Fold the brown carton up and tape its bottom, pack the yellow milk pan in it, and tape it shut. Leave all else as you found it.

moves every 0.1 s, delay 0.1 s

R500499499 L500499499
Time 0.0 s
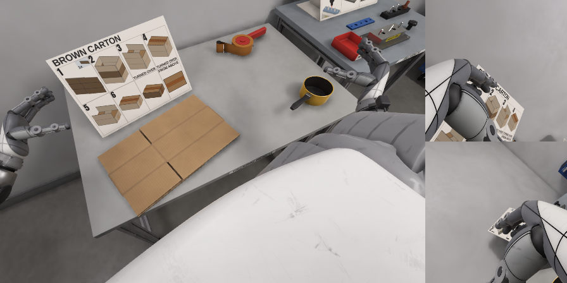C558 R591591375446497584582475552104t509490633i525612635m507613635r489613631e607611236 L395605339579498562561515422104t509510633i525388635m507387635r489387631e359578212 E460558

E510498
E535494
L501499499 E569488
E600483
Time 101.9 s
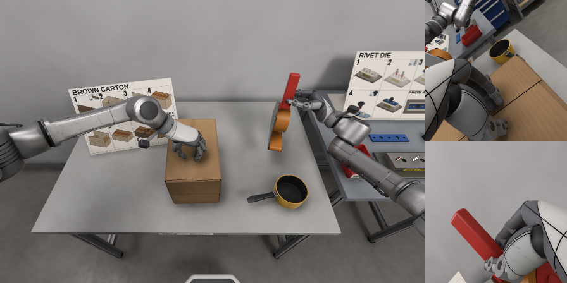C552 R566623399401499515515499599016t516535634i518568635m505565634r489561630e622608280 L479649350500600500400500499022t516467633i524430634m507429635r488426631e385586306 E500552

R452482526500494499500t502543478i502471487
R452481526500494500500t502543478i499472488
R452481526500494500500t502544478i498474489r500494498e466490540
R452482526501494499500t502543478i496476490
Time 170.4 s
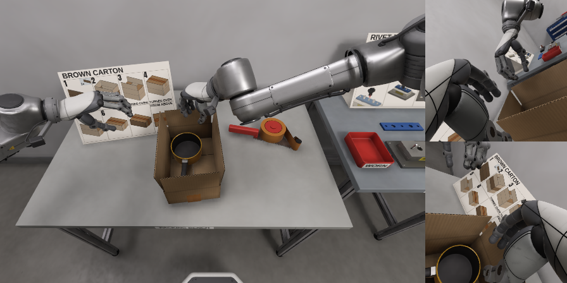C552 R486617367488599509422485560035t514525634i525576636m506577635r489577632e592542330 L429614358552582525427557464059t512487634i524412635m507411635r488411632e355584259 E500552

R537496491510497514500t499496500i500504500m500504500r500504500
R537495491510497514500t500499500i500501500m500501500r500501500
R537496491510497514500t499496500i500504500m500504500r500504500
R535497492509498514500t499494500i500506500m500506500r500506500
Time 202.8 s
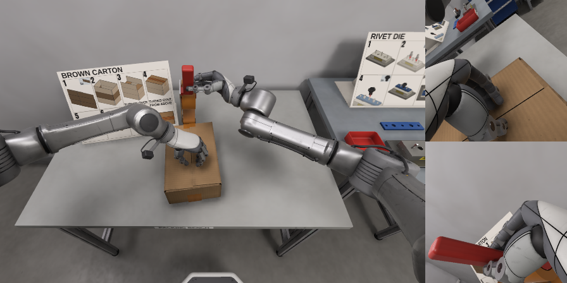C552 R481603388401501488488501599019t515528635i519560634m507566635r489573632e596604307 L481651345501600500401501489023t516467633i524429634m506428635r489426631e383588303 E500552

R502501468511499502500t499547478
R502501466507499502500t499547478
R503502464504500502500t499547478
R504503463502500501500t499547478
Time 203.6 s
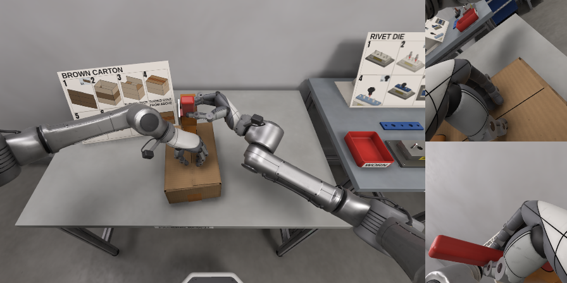C551 R483603362401500488488481597018t515528635i519560634m507565635r488572631e599624284 L481651346500600500401500489023t516467633i524428635m506428635r489426631e383588304 E500552

Rt498547477
Rt498547477
Rt498547477 Lt499502501i500501500m500501500r500506500
R501503496t498547478i502479491 L494494500500500498500t500490498i500507499m500504499r500508500
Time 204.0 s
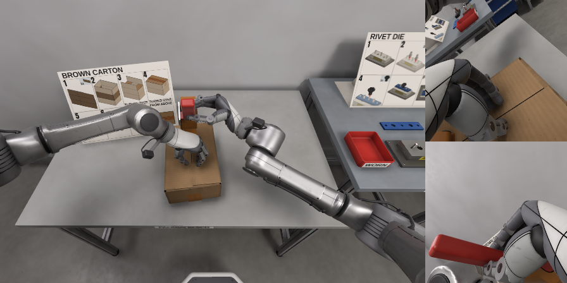C551 R483603359401500488488481597018t515528634i519560634m507565635r488571631e599624282 L481651346500600500401500489023t516467633i524428635m506428635r489426631e383588304 E500552

R502503490499500500500t498547478 L489482502501500494500t502475492i499516496m500509498
R502502486t498547478i500482492 L481480504501500488500t504462482i498522492m500512496
R502501484t499547478i496494497m498485493r499489496 L474488505501499484500t503469484i498518493m500511496r500502500
R502502484t499547478 L469496507502499481500t497517506i501493503m500496502r500502500
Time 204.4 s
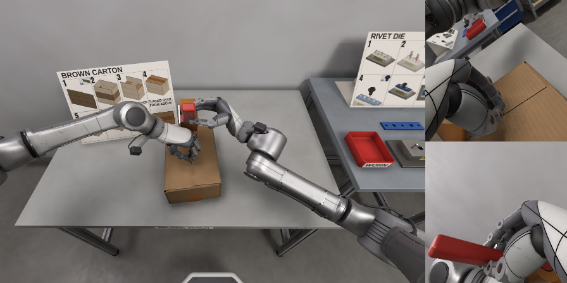C552 R484603355401500488488480597017t515529634i526559634m507566635r489572632e600626279 L476646347512599501401512489000t520447627i524439632m506438632r489434631e378588299 E500552

R501502484499500500500t499546478i498488495 L467498510502499480500t497516508i500497503m500496504r500505500
R501501482499499500500t498544478m499481491r500488496 L470499512501498482500t497513507i500499502m500498504
R502501481t498544479r500488496 L476502510500498485500i500503500
R502502483499498500500t498544478m499482492r500490497 L487507507499499491500t500497500i500502500m500501500
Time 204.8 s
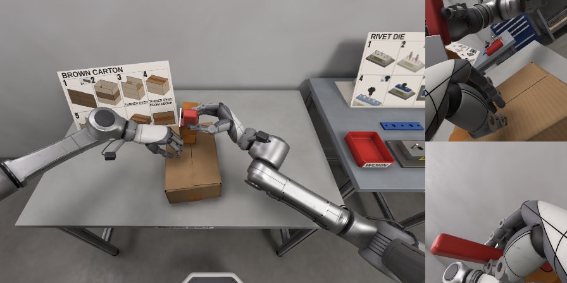C552 R485603349401500489489479597017t515531634i526561635m507568636r488574631e601629273 L465645351537593506408537490009t517461634i525436635m506436635r489439631e372598282 E500552

R503504485t498543479 L495512504t501489497i499506499m500502499
R503503486t498543479 L499513503t502483494i499508497m500504498
R503503485t498543479 L500514501t501486495
R503503477499500499500t498543479 L500509500500500500500t499507502i501499501m500500501
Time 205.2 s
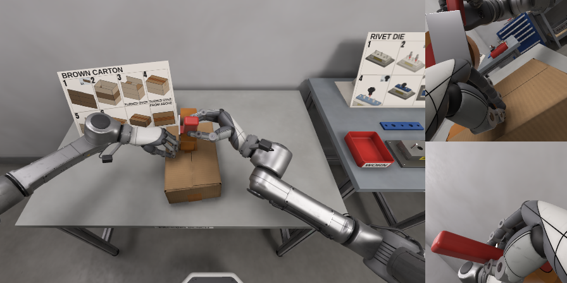C552 R485603344401499488488478597017t515531634i526562635m506568636r488574631e602630269 L462649352542591505410542489000t518452632i524441634m506439634r489439631e374604279 E500552

R504504467500500499500t498543479
R505504461500500500500t498543479 Lt498510503i500500501
R506504460500500500500t498543479 Lt498511503
R505505461501499500500t498543479 Lt498512503
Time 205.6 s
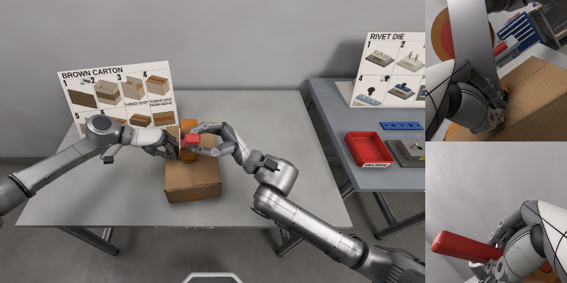C551 R487604330401500488489475596017t515531634i526562635m506568636r488574631e603633258 L462651353542591505410542489000t518452632i525439636m506439635r489439631e375605279 E500552

R505506461502499500500t498543479m500481492 Lt498513504
R505507460503500500500t498543479 L499502499t497514504
R504507460503500500500t497543479 Lt497515504
R504507465506499501500t497543479 Lt497516504
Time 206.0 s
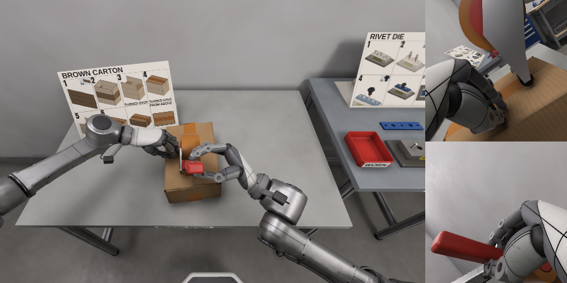C551 R489605314401500488489469595017t515531634i526562635m506568636r488574631e605634243 L462651353542591505410542489000t518453633i525439636m506439635r489439631e375605280 E500552

R503507472510499501500t497543479m499481491 Lt497518504
R502506479514500501500t497543479 Lt497519504
R502506483516500501500t497543479r501490497e499500489 Lt496520504
R502506485518499502500t497542479i497484493e498501493 Lt496521504
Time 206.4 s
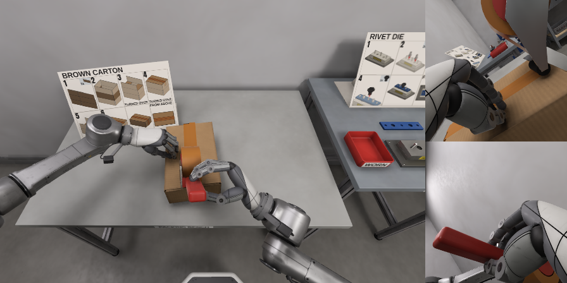C551 R490607304401500488490456589017t516532634i526562635m506568636r487573631e607634232 L462651353542591505410543489000t518454633i525439636m506439635r489439631e375605280 E500552

R501505485519499502500t497542479 Lt496522504
R501505484519500502500t497542480i496482493 Lt496523504
R501506482519500503500t497541480 Lt496523504
R501507480520499503500t497541480i495480492 Lt496524504
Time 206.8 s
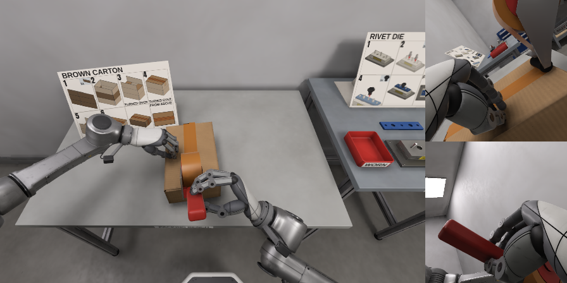C551 R491610296401500488491431572016t516534633i526564636m505566635r488568630e605634228 L462651353542590505410543489000t518455633i525439636m506439635r489439631e375605280 E500552

R501507480520499502500t496540480i496478490r500496499 Lt496525503
R501507480521500502500t496540480i497477490
R501506481521500503500t496540480i497476489 Lt496525503
R501504486515499502500t496540480 Lt496525504
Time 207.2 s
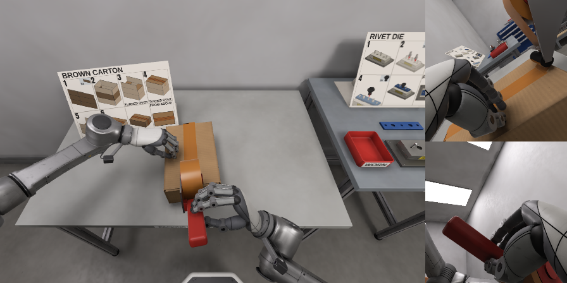C551 R492614288401500489494414551015t516534633i525565636m505565635r488566629e604634226 L462650353542590505410543489002t517458633i525440636m506439635r489439631e375605280 E500552

Rt496540480i498475489
Rt494539481i504468485r500499501 Lt496524504
Rt494538481
R499500499502500500500t494539482i501469486
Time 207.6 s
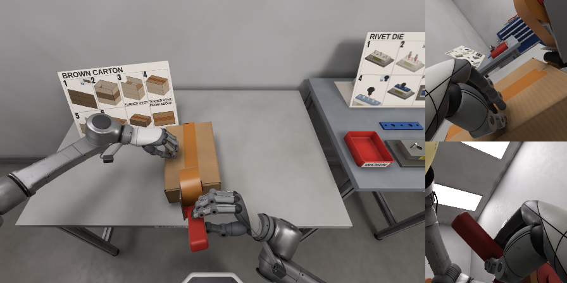C551 R492615286401500488495410543015t516534633i521567636m506565635r488564629e604635226 L462650353542591505410543489004t517459634i525440636m506439635r489439631e375605280 E500552

Rt494540481i499473488r500497500
R501499498t494541480i498475488 L500501501
R505499494t494541480i498474488m500486493 L504486506500500502500
R508500490501499501500t494541480i499473487r500497499 L511476514500500504500
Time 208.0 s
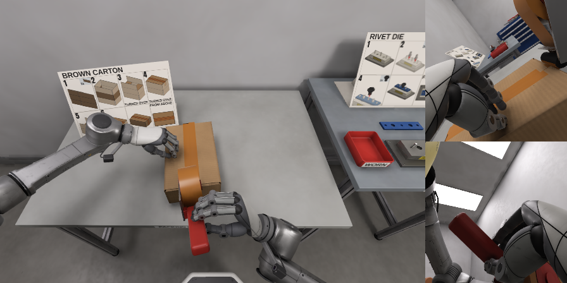C551 R493615285401501488494410543015t516533633i523565636m506564634r488563630e605634226 L463649354542591505410542489009t516464635i525440636m506439635r489439631e375604281 E500552

R510501488500499501500t495541480i496476489 L524481527500500508500t499505501
R509503488t495542480i495479491 L534493535499499510500t503484498
R507507492t495542480i499474488 L534501535499499510500t504480498
R503510495502500501500t494541480i502469485m500488494r501498500 L526505527500500508500t503484497
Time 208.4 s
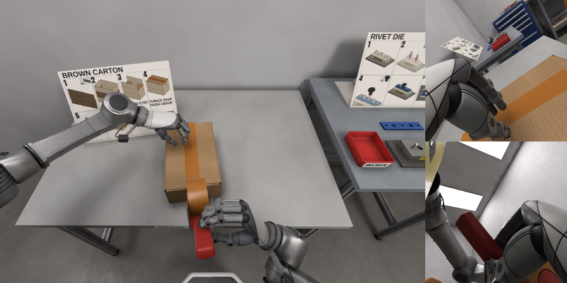C551 R496616281401500487494410544016t516533633i518567636m506563634r488560629e608632221 L471644364533594504406533488021t514476637i525440636m506439635r489439631e381597294 E500552

R500511497503500500500t494541481i499472487m499487494 L513509514500500505500
R499512497503500500500t495541480 L503514503
R499512496503500500500t495542480i497476489r500496499 L500516498t500499500
R499511498503500501500t495543480i495480492m500488495r499494498 L499515498
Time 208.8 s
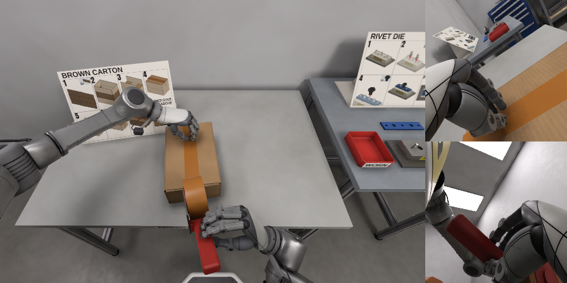C552 R496621280401500488495409542016t515531633i527563635m506563634r489562631e607632220 L477649371525597502404526488005t517460634i525440636m506439635r489439631e389596303 E500552

R499507506t495543480i495481492m500489495
R499503511504499500500t495543480
R499500509510500501500t495542480i496477490r500495498
R500499503516500502500t495543480r501494498 Lt499504501
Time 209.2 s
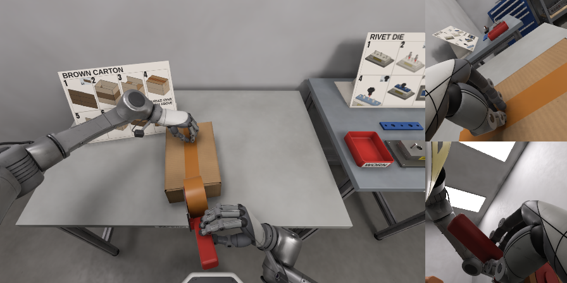C551 R496624283401500487495408538016t516532633i527565636m506563634r488561630e606634223 L477651372526597503404526488002t517457634i525440636m506439635r489439631e390597303 E500552

R500499500519500503500t495543480 Lt499505501
R500499501519500503500t495543480i495475489
R500498502520500503500t495542480m500490495 Lt499506502
R500500502519500502500t495542480 L502506498t499506502
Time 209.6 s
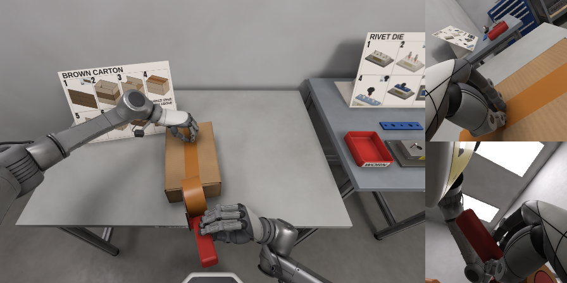C551 R496625283401500487498402520017t516532633i526568637m506562634r489557630e604635229 L477651372525597503404526488002t517457633i525440636m506439635r489439631e390597304 E500552

R500504501t495542480i497471488
R499508501508500501500t495541481 Lt499507502
R499509501t495540481i498465484
R500509500t495541481i502464483 Lt499507502
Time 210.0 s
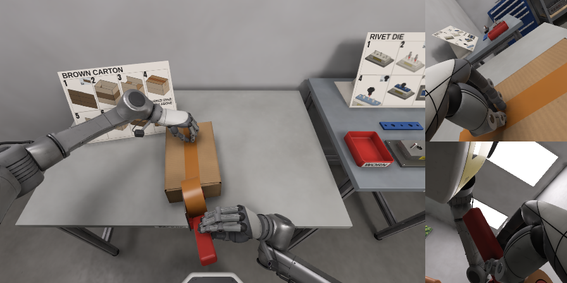C551 R495627283401500487499400506017t516533633i517569636m505563635r489556629e603636232 L477651372525597503404526488002t517458634i525440636m506439635r489439631e390597303 E500552

R501510500t495541481i501464483 Lt498508503
R501507501t495541481i498468486
R500496502t495541481i498469487 Lt498509502
R499486503t495541481
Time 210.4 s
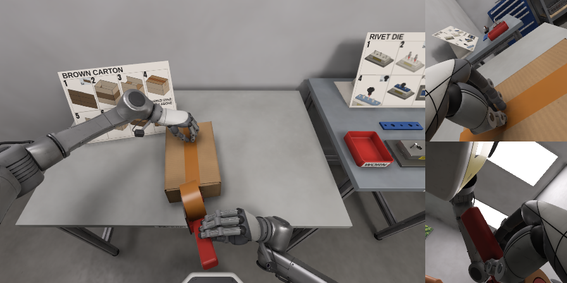C551 R495631283401500487499400507018t516532633i523570637m507563635r489557629e602636233 L477650372525597503404526488003t517458635i525440636m506439635r489439631e390597304 E500552

R500482502t495541481
R500482501t495541481i498465484
R500481500t495541481 L501507498t498510502
R501485500503501501500t495541481i499468486e499500498
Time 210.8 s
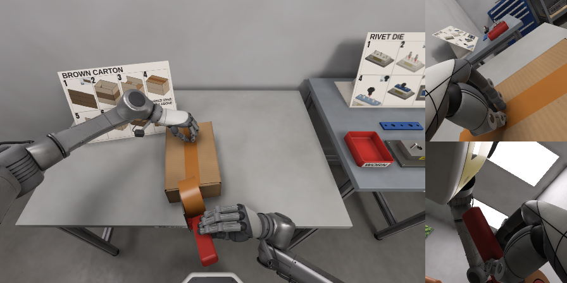C551 R495625283401501486499400506018t516532633i522570637m506563635r489557629e603636233 L477651372525597503404526488003t517458634i525440636m506439635r489439631e390597304 E500552

R501496501500501501500t495541481i497469487 Lt498510502
R500503502496501500500t495541481 Lt498510502
R499500505491500500500t495541481
R500492509489500499500t495541481i495471488
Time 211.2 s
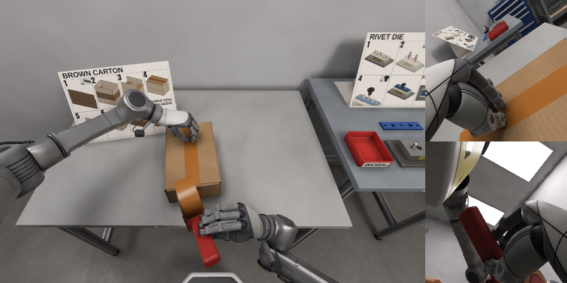C551 R495623283401501487497401515018t516532633i528569637m507563635r489558630e603635231 L477651372525597503404526488003t517459634i525440636m506439635r489439631e390597304 E500552

R499488511488501499500t496541481i494473489r500495498 Lt498511503
R501486508488501499500t496542481i491475490m499490495
R507482499489501500500t497544480i489478491m499492496
R515479490490501500500t497544480i491476490r500494497
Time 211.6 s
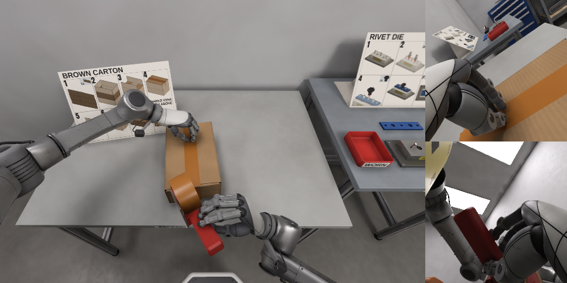C551 R495619286401501486494407536018t515530633i528567636m506562634r489558630e605634228 L477651372525597503404526488003t517459634i525440636m506439635r489439631e390597304 E500552

R521477486491501500500t497543481i493472488 Lt498512502
R525479489492500500500t497543481
R532484500493500500500t497544481i491475489m500493497
R538488509495500500500t498546479i489482492 Lt498512502
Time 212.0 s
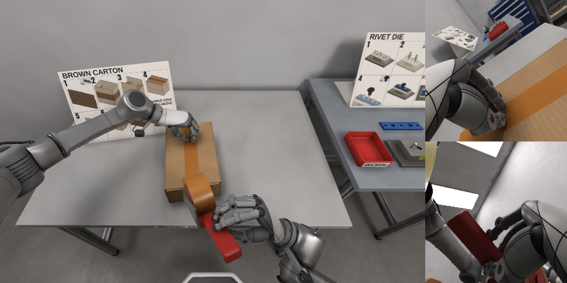C551 R503611282401501487493413548017t515529634i534563635m506561634r489559630e614628220 L477651372525597503404526488004t517459634i525440636m506439635r489439631e390597304 E500552

R540490512496500500500t498546479i490480491
R535491510497500501500t498544480i494471487r500497499
R520495506t498544480 Lt498512503
R506498502500501501500t498544480
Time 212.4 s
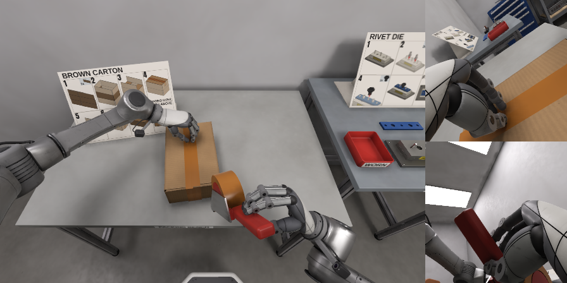C551 R519607286401501487492417555018t515530634i527567637m506562634r489557629e625618218 L477651372525597503404526488004t517460634i525440636m506439635r489439631e390597304 E500552

R499499500t498544480i496469486
Rt498544480m500494498
R505497502500500501500t498544480i496469485
R525490507496500500500t498544480
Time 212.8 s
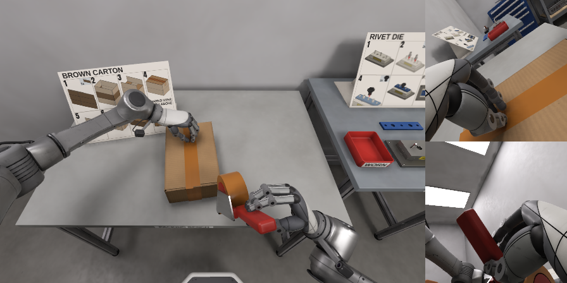C551 R521607287401500487493417556018t515530634i524567637m506562634r489556629e626617218 L477651372525597503404526488004t517459634i525440636m506439635r489439631e390597304 E500552

R541485515493500500500t498544479e524473498
R542486525491500499500t498544479i494471486r500496498e523474505
R535489535491500499500t498544480i494472487e518482516 Lt498513502
R527492544491500500500t498544480
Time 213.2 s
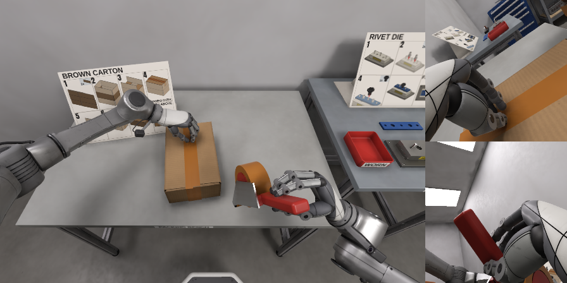C551 R536602295401501487491425565018t515530634i527566636m506562634r489557629e634608218 L477651372525597503404526488004t517460635i525440636m506439635r489439631e389597304 E500552

R522494550491500500500t498544480
R520495553490501499500t498544480i495470486
R520495553490501499500t498544480
R521495553490501499500t498544480 Lt498512503
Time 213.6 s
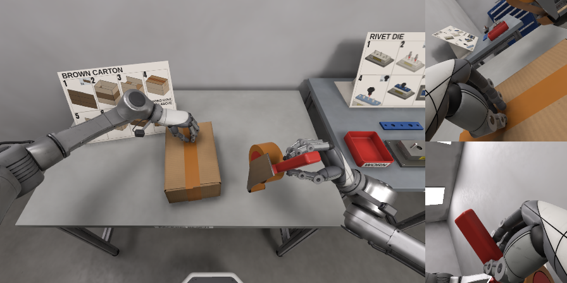C551 R546599316401500487490435575018t515530634i527566636m506562634r489557629e640603231 L477651372525597503404525488005t517460634i525440636m506439635r489439631e389597303 E500552

R521495553491501499500t498544480i493472487
R520495553491501499500t498544480m500495498 Lt498511503
R521496552490502499500t498544480
R524498550490504499500t498544480r500495497
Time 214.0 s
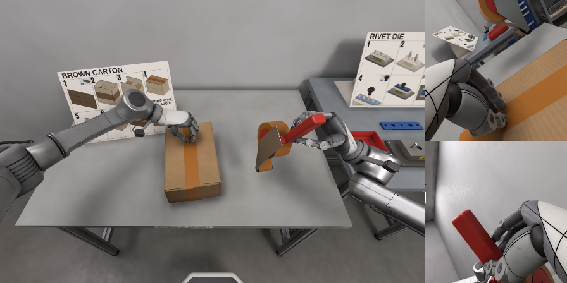C551 R554598338401500486489446584017t515530634i528566636m507562635r489557630e642598247 L477650371525597503404525488004t517460634i525440636m506439635r489439631e389597303 E500552

R529500546490507498500t498544480
R533503543490511498500t499544480
R537506540489513498500t499544480r500496498
R538507539489514499500t499544480i493472486
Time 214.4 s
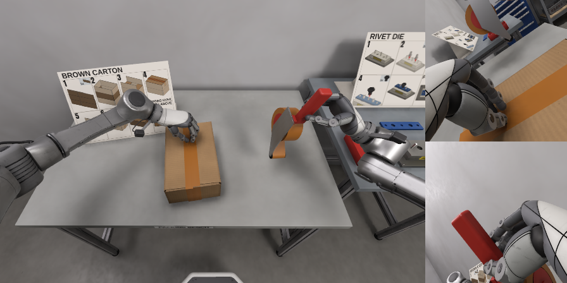C551 R567599357400501497497460592017t515530634i528566636m507562635r489558629e643592256 L477650371525597503404525488004t517459635i525440636m506439635r489439631e389597303 E500552

R538507539490515498500t499544480 Lt498511502
R538507539490515498500t499544480
R536508538489514498500t499544480i494471486
R530510536490513497500t499544480
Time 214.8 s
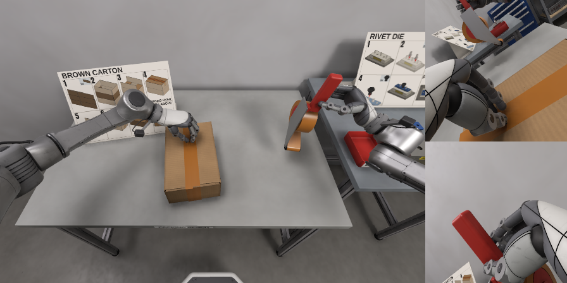C551 R581602372401504514512472595017t515530634i526566636m507562635r489558629e644590259 L477650371525597503404525488004t517460635i525440636m506439635r489439631e389597303 E500552

R519516531491512494500t499544480
R499526523492508489500t499544480
R480534516493504485500t499544480
R469536513494502483500t499544480
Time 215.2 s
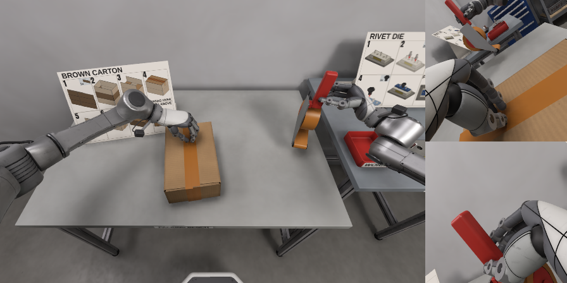C551 R588612387405518527524484596017t515530634i527565636m507562635r489558629e642589264 L477650371525597503404525488004t517460635i525440636m506439635r489439631e389597303 E500552

R465534512495501482500t499544480
R464529511495501481500t499544480m500495498 Lt498511502
R464523510494501480500t499544480r500495497
R464518509494500480500t499543480r500494497
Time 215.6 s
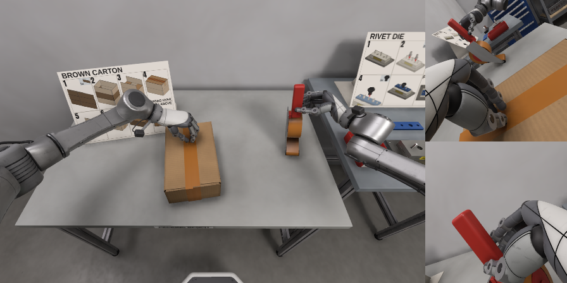C551 R576626391412540526522485596017t515531634i527566636m507562635r489559629e638592272 L477650371525597503404525488004t517459634i525440636m506439635r489439631e389597303 E500552

R466517509494500480500t499543480i494469485r500495498 Lt498511502
R466518510495500481500t499543480r500497498
R468520509495500481500t499542481i494468484r500496498e485485537
R469522509495500481500t499542481m499494498e482484539 Lt498511502
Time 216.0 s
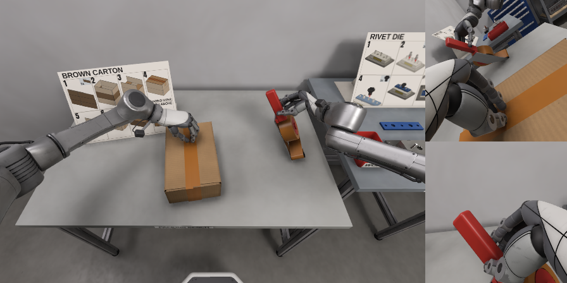C551 R560636396429568521518489598017t516532634i525568637m507563635r489558628e635587284 L477651371525597503404525488004t517459634i525440636m506439635r489439631e390597303 E500552

R472522509496500481500t499542481r500497499e478488538
R473524508496500481500t499542481e474494535
R475524507496500482500t499542481e471498533
R477525506496499483500t499542481e469501531
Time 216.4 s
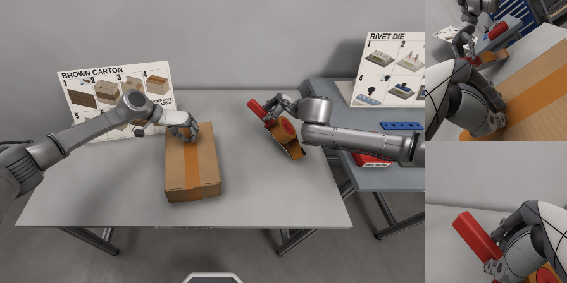C551 R549647399452586515516493598017t515532634i526567637m506563635r489558628e626580300 L477651371525597503404525488004t517459634i525440636m506439635r489439631e389597303 E500552

R479525506496499484500t499542481e468503528
R482525505497499484500t499542481e467503526
R484525505497499485500t499542481e466506523
R486526504497500485500t499542482e465509520 Lt498511503
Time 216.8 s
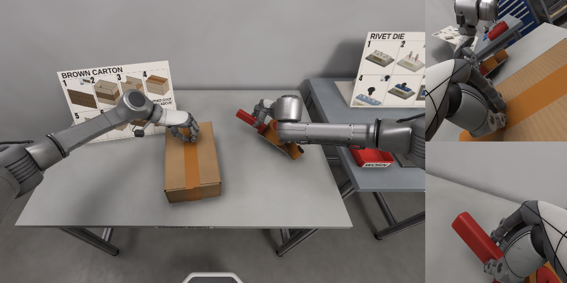C552 R542658401474596507514496599017t515532634i526567637m506563635r489558628e613580312 L477651371525597503404525488004t517459634i525440636m506439635r489439631e389597303 E500552

R487527503497500485500t499542481e463509519
R489527503497499485500t499541481i494467483e462510517
R491524503497499487500t498528490i496478491m500496499r500498499e465510513
R495514501498500493500t499507499i499495499m500499500r500499500e479508506
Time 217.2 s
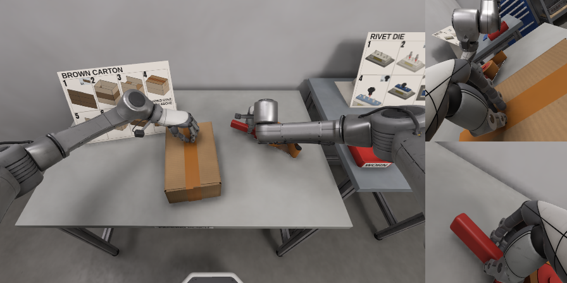C552 R539669402494600501514499599017t515532634i526567636m506563635r489559629e598582320 L477651371525597503404526488003t517459634i525440636m506439635r489439631e389597303 E500552

R499504500500500498500t500500499i500501500m500501500r500501500
Rt500501499i500502500
Rt500501499i500502500m500502500r500502500
Rt500501500i500502500m500502500r500502500
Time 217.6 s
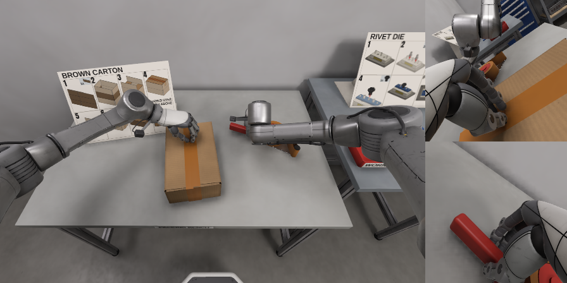C551 R538672402500600500514500599021t515529634i526568636m506564635r489559629e593584321 L477651371525597503404526488003t517459634i525440636m506439635r489439631e390597303 E500552

R500500499t500498500i500504500m500504500r500504500 Lt498512503
Rt499495500i500507499m500508500r500510502
Rt499492500i499508499m500511500r500514502
Rt499492500i499508499m500512500r500514502 Lt498513502
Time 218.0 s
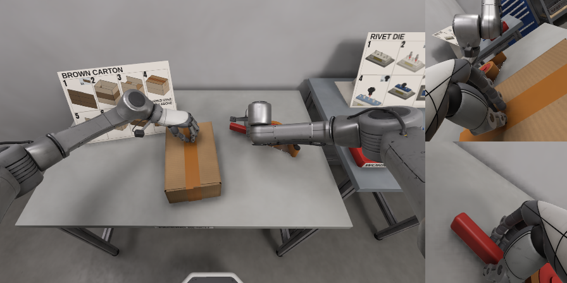C552 R538673402500600500514500599030t515526634i526574636m506570635r489567630e594584321 L477650371525597503404526488003t517458635i525440636m506439635r489439631e389597303 E500552

Rt499492500i499509500m500511500r500514501
Rm500508500r500510501
Rm500505500r500507500
Rr500503500
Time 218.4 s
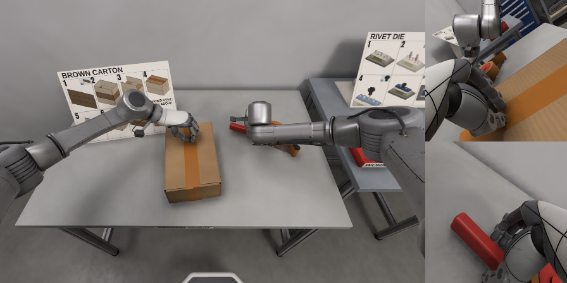C552 R538673402500600500514500599050t513517634i525584636m506583635r489583631e594584321 L477651371525597503404526488004t517459634i525440636m506439635r489439631e389597303 E500552

hold
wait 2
R500477500 L500490498
R500455500500499500500 L500473498
R501447499500495500500e517465505 L498460497501499499500t499504501
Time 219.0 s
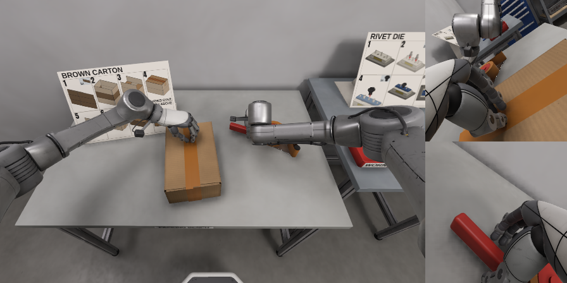C552 R538670402500600500514500599052t513516634i525584636m506585635r489585631e595582321 L477650370525597503404525488009t516465635i525440636m506439635r489439631e389596302 E500552

R502455497500490500500e515467504 L494460493501498498500t501494499i500498500m500498500r500498500
R503469497500482500500 L486466488502496497500t501493498i500496500m500497500r500496500e480490489
R503482498500475500500 L478474484502494496500t501493498i500498500m500499500r500499500e474495478
R504489498501471500500 L472480481502492495500t500500499i500496500m500497500r500496500
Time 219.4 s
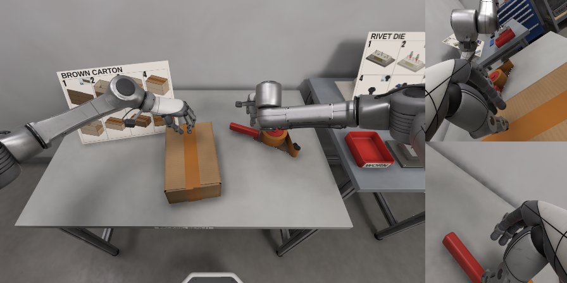C552 R538652402500600501499499600052t513516634i525584636m506585635r489585631e603569321 L474634368527596505405528485011t516465635i525438636m506438635r489437631e381589300 E500552

R504489499501470501500 L470482480502491495500t500500499i500499500m500499500r500499500
R505490498501470501500 L469483478502491495500t499504500i500496500m500495500r500495500
R505490498501470501500 L470483478502492495500t500501500i500499500m500498500r500499500
R504492498500472501500e489460511 L473484480501493495500t499504500i500496500m500496500r500496500
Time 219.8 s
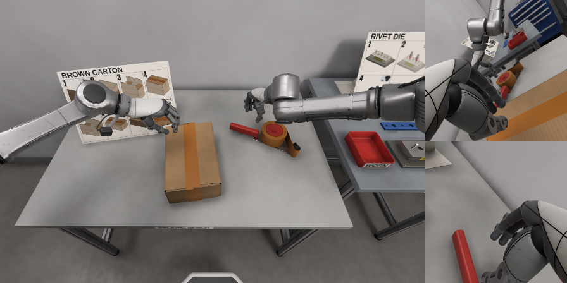C552 R540648401500600502458498591052t513516634i525584636m506585635r489585631e609561320 L463626360532594513410534474013t516464634i525435636m506435635r489434631e367586286 E500552

R503492498500475502500e475447518 L475486482501493495500t499506500i500494500m500494500r500494500
R501494497500479502500 L478488485501494496500t500503500i500497500m500498500r500498500
R503493500501484501500e436439525 L483491488501495497500t499504500i500496500m500496500r500496500
R506491502501488500500e440455519 L487493490501496498500t499505500i500494500m500494500r500494500
